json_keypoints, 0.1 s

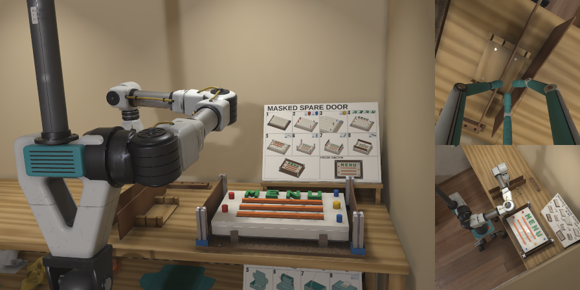R 542 78 155, 0 -1 -100, 7 100 -1, 22, tips 0 -17 199, 15 9 200, -15 9 199. Base. Camera -775 -545 609, 94 23 -25, 22 -97 -6
{"arm": {"points": [542.0, 79.1, 274.9, 540.3, 57.4, 155.0, 543.5, 99.5, 154.8], "thumb": [0.0, -17.5, 199.3], "index": [14.9, 8.9, 199.7], "middle": [-15.1, 9.0, 199.2]}, "base": [0.0, 0.0, 0.000]}

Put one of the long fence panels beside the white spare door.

{"arm": {"points": [544.6, 128.1, 263.9, 543.7, 107.4, 143.8, 547.1, 149.7, 144.0], "thumb": [0.0, -17.5, 199.0], "index": [14.6, 9.1, 199.6], "middle": [-15.2, 9.1, 199.1]}}
